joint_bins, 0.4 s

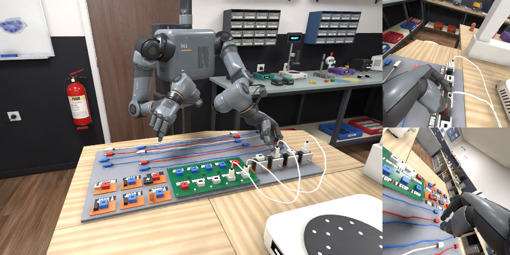R joints -11 13 -17 129 -46 -104 47, 391 -356 95, -10 -38 -92, 61 -75 25, 0, tips 17 37 124, 24 56 125, 6 44 75, -13 40 67. L joints 57 -3 -55 59 5 -97 171, 675 -68 84, 67 -22 -71, 3 -95 32, 3, tips 11 -32 122, 24 -56 123, 6 -45 63, -14 -42 56. Torso joints 689. Base. Camera 1033 -675 444, -74 53 -41, 58 81 -1

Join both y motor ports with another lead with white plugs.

118 130 124 128 117 134 120 0 128 128 128 128 128 128 128 128 128 128 128 128 121 138 125 155 129 115 128 22 127 131 128 128 125 128 128 128 128 128 128 128 128 128 128 128
